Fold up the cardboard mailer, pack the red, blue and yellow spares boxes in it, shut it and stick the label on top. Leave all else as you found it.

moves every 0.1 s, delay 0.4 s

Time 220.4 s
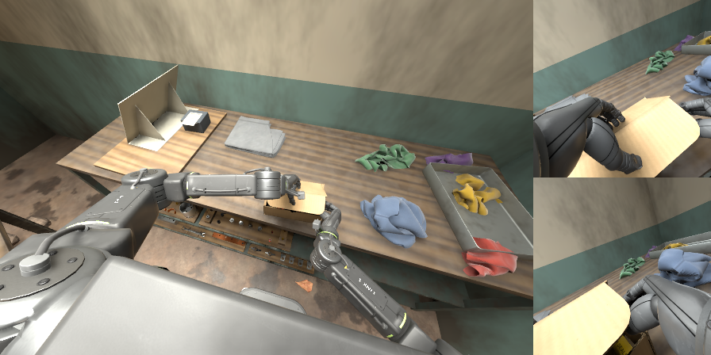C553 R547646331471543585593491536005t512530605i516551607m503544604r490551601l479544591e583621227 L522633334533594491470501404055t513494605i518427605m503425605r489426602l477425592e424593311 E515553

R519485461498498487500t501481500i502518498m501521500r500517501l498519501e521485466 Lr500498500
R531473470497493484500t500482500i501517500m500519500r500514501l499519500e536473471 Lm500502500
R533470483496487484500t500483500i501515501m500517500r500517499l499516498
R526476497495483486500t500485500i500514501m500516500r500519499l499516495 Lm500501500
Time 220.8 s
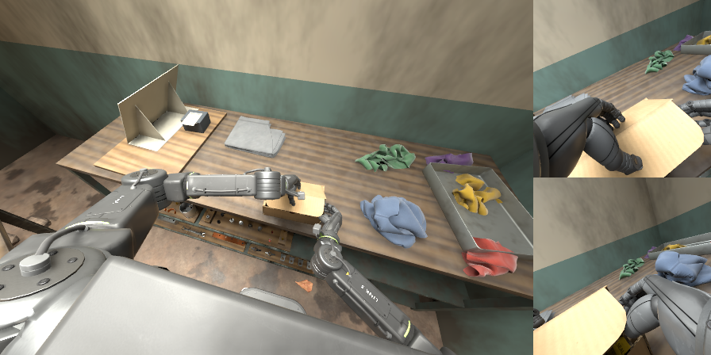C553 R546644324472544585593489536018t513524604i516557605m503553605r490558602l479551592e586620220 L522633333533594490470501405054t513495605i518427605m503429605r489429602l477425592e424593311 E515553

R517487507494481488500t500485499i500511500m500515500l499513495
R511493514492481489500l499511495
R509497516491481489500i500504499m500505500 Lm500501500
R509498516490481490500 Lm499500500
